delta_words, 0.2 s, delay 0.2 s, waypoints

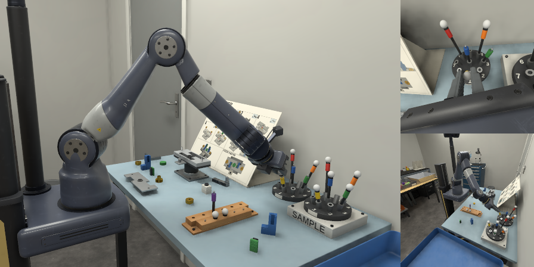R 270 379 1044, 57 61 55, 73 -7 -68, 17. Base. Camera 480, 0 24 97, 100 -2 0

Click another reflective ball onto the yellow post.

R right 4 down 2 away 9 tipaway 0 close 17 B500500500
